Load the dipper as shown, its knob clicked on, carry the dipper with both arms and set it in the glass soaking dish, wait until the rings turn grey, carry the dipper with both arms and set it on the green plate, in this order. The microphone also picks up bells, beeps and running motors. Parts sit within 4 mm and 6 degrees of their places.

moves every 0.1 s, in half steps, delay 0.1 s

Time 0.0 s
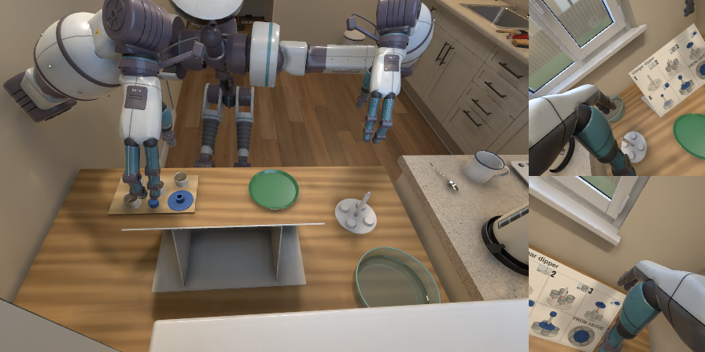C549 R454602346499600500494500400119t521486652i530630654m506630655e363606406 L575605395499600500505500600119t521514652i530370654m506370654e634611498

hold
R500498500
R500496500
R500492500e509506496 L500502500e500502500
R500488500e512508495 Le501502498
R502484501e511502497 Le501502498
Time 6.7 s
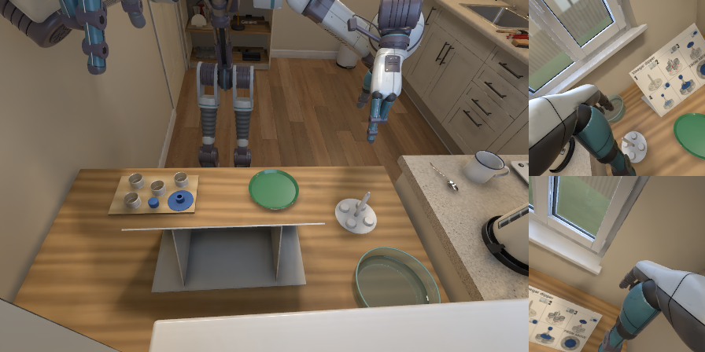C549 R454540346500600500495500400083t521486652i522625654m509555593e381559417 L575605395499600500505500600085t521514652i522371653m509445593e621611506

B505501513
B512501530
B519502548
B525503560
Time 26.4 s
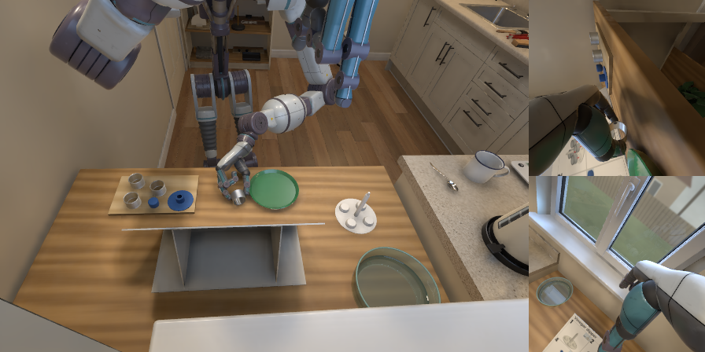C549 R521540334499600500527500404083t521486652i522625654m509555593e429559377 L488682391530550419594500534022t521472653i522412655m509446581e579662520

L515436500t502491499i501508499m500499498
L530420503t501493499i501506499m500499499
L555416498503496503500t500492499i501507499
L576422486508494509500t500490498i501509498
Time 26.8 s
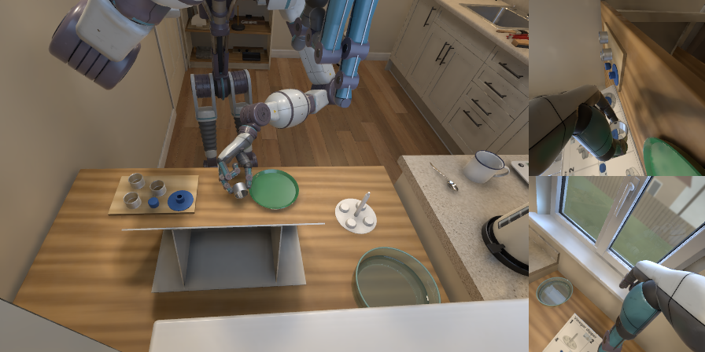C549 R521540334499600500527500404083t521486652i522625654m509555593e429558377 L492668391530550419594500534024t523472653i522411655m509444579e586657516

L586432472514490517500t500488498i501511498
L588440460518486522500t500487497i501513498
L581452454523484526500t500485496i502514497
L574460450523484526500t500487497i502513498
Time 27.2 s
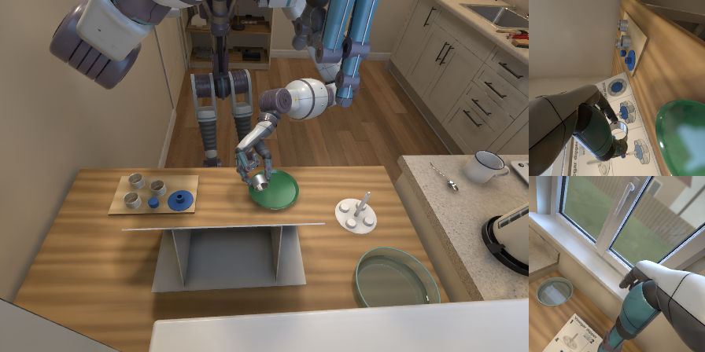C549 R521540334499600500527500404083t521486652i522625654m509555593e429559377 L511655384528565429590509543023t522471653i522411655m509444579e599646510

L570470450523482526500t500486497i502515497
L567474452523482526500t501484497i502516497
L565480451523484526500t501486497i502514497
L565484451523484526500t500491498i501509498
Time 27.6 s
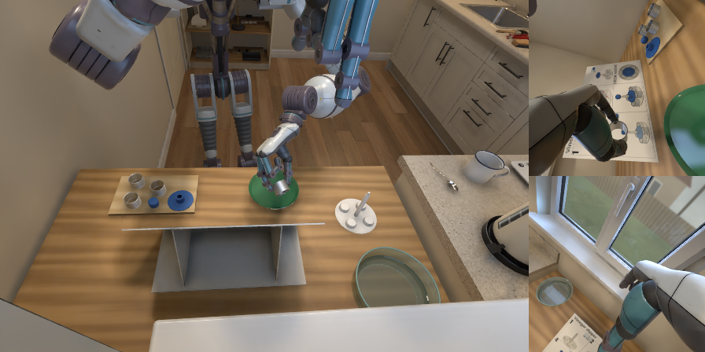C549 R521540334499600500527500404083t521486652i522625654m509555593e429559377 L524650376523579443583515554023t522471653i522412655m509444579e604639502

L563488452523484526500t500493499i501507499
L563490452521484525500
L562492454521484525500t500491499i501508499
L564496457523482526500t500489498i501510498
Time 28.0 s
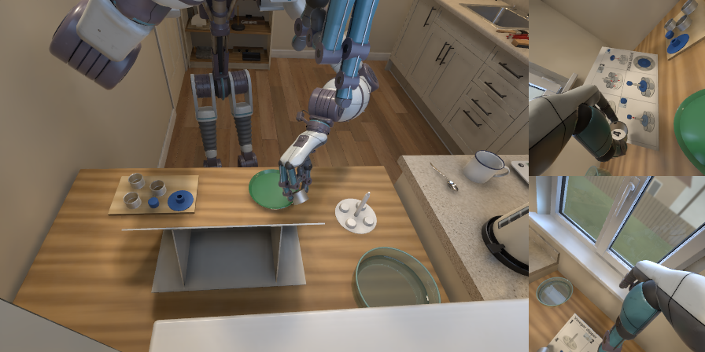C549 R521540334499600500527500404083t521486652i522625654m509555593e429559377 L536649366512591459572520566024t522472653i522411655m509444579e607634496

L564498457523482526500t500488498i501512498
L563502459523484526500t500490498i501511498
L564504463522484524500t501488498i502512498
L565506466522484524500t501486497i502514497
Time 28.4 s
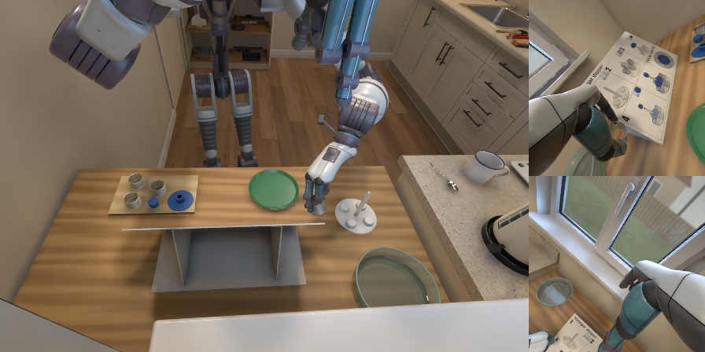C549 R521540334499600500527500404083t521486652i522625654m509555593e429558377 L549649358498597477560520578023t522472653i522411655m509444579e607631490

L566510470521484525500t501484497i502515497
L569512473521484525500t501484496i502516496
L572516478523482526500i502516497
L575516481523482526500
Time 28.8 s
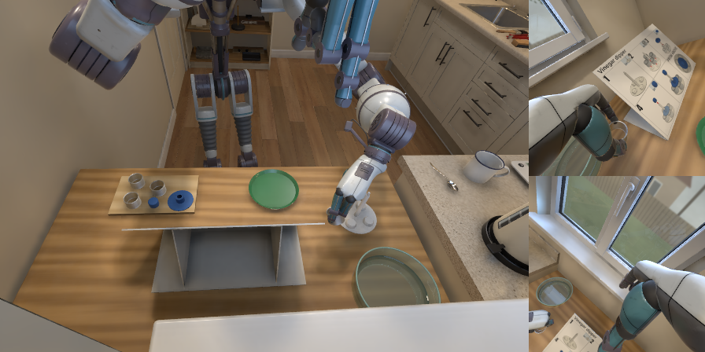C549 R521540334499600500527500404083t521486652i522625654m509555593e429559377 L564652352480598494545515588023t522471653i522412654m509444579e607629485

L577520488522484524500
L582524498522484524500
L589528511522484524500
L595530523520484523500
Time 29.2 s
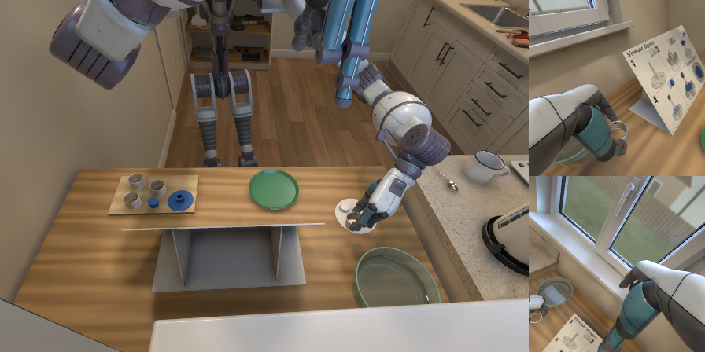C549 R521540334499600500527500404083t521486652i522625654m509555593e429559377 L578656351464593505534508594023t522471653i522412655m509444579e608627483

L597534538517488518500
L592534549513490512500
L574526552506494506500
L556522551
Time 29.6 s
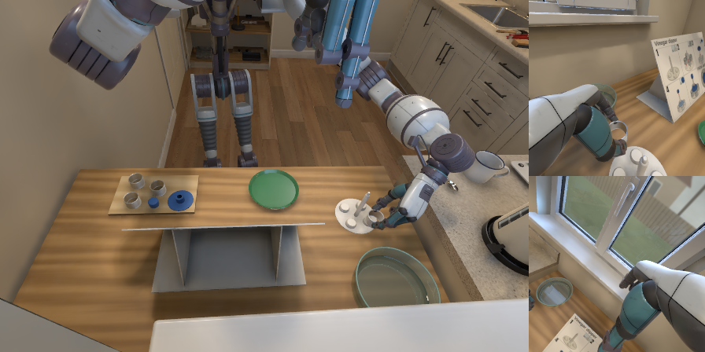C549 R521540334499600500527500404083t521486652i522625654m509555593e429559377 L597662359452587512526501597023t522471653i522412655m509444579e611626489

L536514538t500489498i502511498
L523510528t499494499i501507499
L512504514
L505502504502502501500t500493499
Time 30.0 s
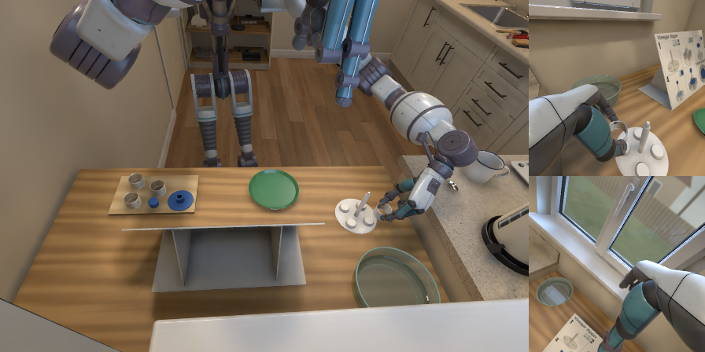C549 R521540335499600500527500404083t521486652i522625654m509555593e429559377 L604665367452587512525500597024t521472653i522411655m509444579e613626494

hold
L498500499
hold
hold
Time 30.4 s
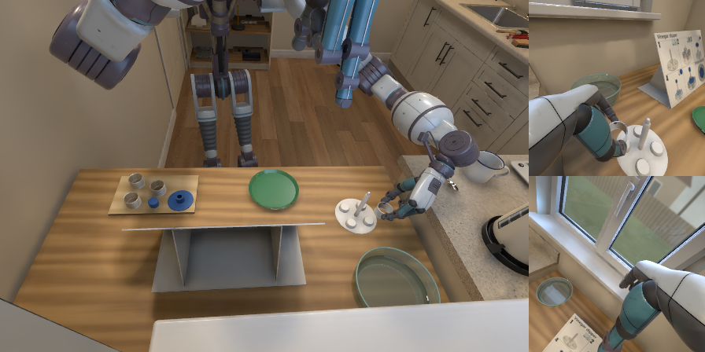C549 R521540334499600500527500404083t521486652i522625654m509555593e429559377 L604665367452587513526500597024t521472653i522411655m509444579e613626493

hold
hold
L489516501
L478534504
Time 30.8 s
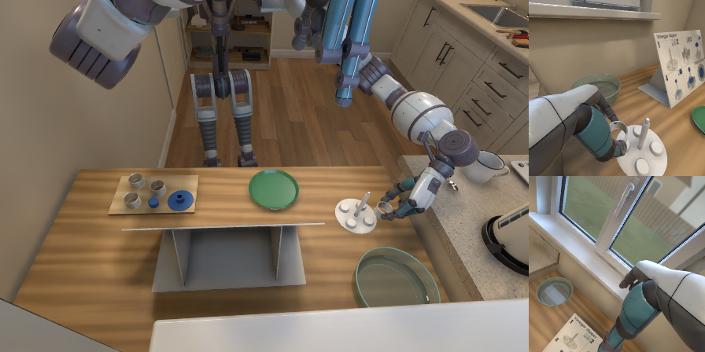C549 R521540334499600500527500404083t521486652i522625654m509555593e429558377 L604665367452587513526500597024t521472653i522411655m509444579e613626494

L475548507
L479550506
L489548503
L496544501
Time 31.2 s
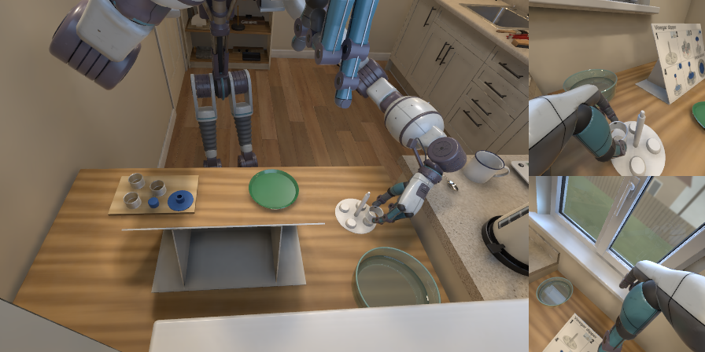C549 R521540335499600500527500404083t521486652i522625654m509555593e429558377 L599676368452587513526500596024t521472653i522411655m509444579e610631495

L500532500
L500520500
L500510500
hold
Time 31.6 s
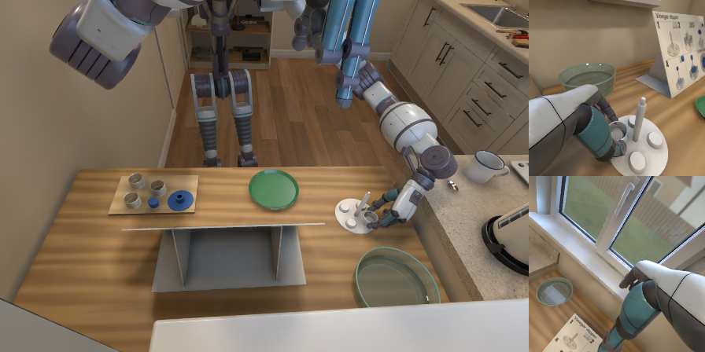C549 R521540334499600500527500404083t521486652i522625654m509555593e429558377 L599681368452587513526500597024t521472653i522411655m509444579e608632495

Lt501491498i501508498
Lt501489498i501510498
Lt501487498i501512498
Lt501486498i502513498
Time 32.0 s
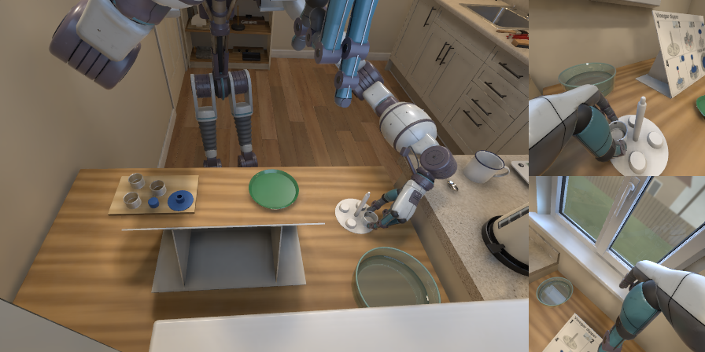C549 R521540335499600500527500404083t521486652i522625654m509555593e429559377 L599681368452587513526500597023t522472653i522412654m509444579e608632495

Lt501484497i502515497
Li502516497
Lt500488498i501512498
L500502500t500496499i500504499
Lt500501500i500499500
L500500500
Lt500501500i500499500
Lt500501500i500499500
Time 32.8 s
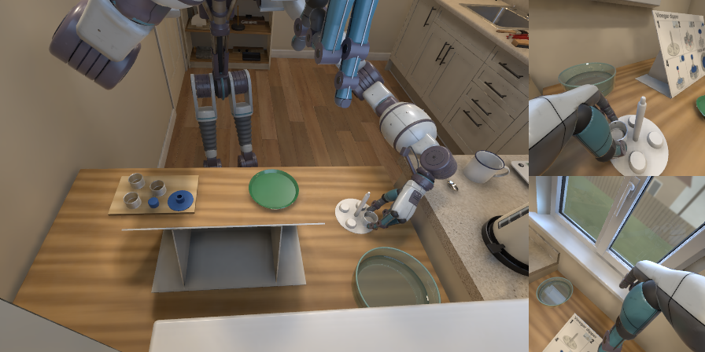C549 R521540334499600500527500404083t521486652i522625654m509555593e429559377 L599681368452587513526500596026t522473653i522410655m509444579e608632495

Lt500503500i500497500
Lt500507500i499493500m500501504
L500498500t500510500i500491500m500500507
L500484500t500511500i500490500m500500507
L499464502t500509500i500492500m500500508
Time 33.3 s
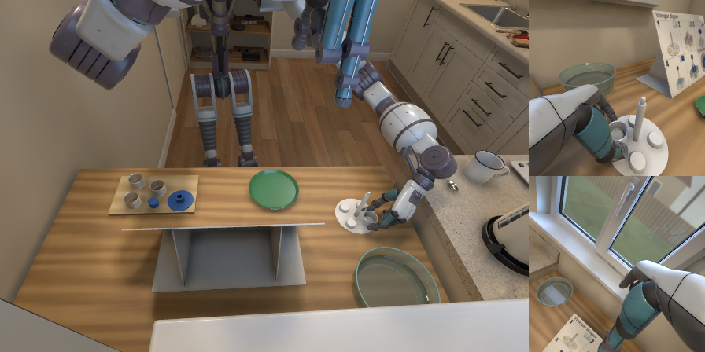C549 R521540334499600500527500404083t521486652i522625654m509555593e429559377 L599680368452587513526500597040t522483653i522400655m509445585e609632495

L492440504m499501506
L478424510m499501506
L452424519
L428436528m500500502
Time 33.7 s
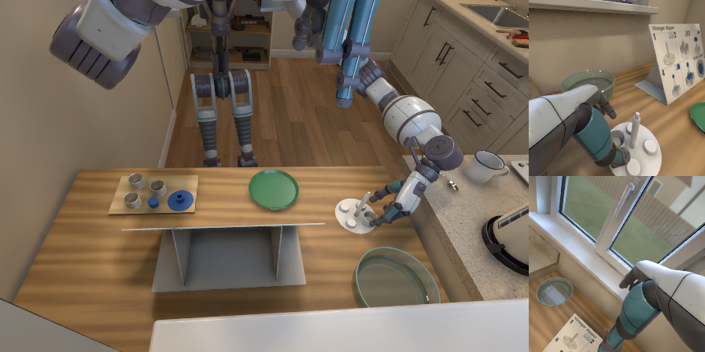C549 R521540334499600500527500404083t521486652i522625654m509555593e429558377 L596667370453587513526500597047t522488653i521396655m508446591e612629499

L408452532500502500500e511498539
L403462531499504497500
L397472527497506497500
L394480526497508495500
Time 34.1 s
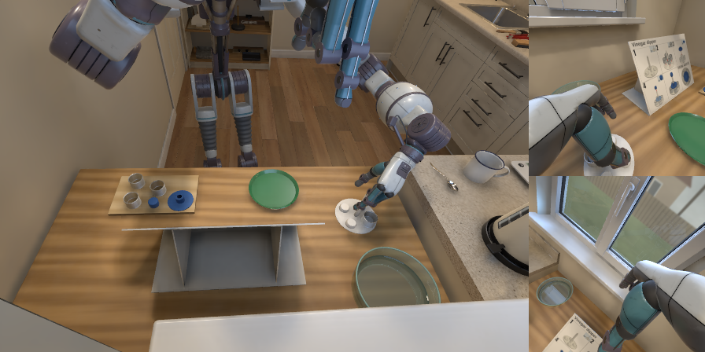C549 R521539335499600500527500404083t521486652i522625654m509555593e429558377 L577657376455588513527500596047t521489653i521396655m508446593e614629506

L392486523495510494500
L393488521496510492500
L392494519496510492500
L392496517494510492500
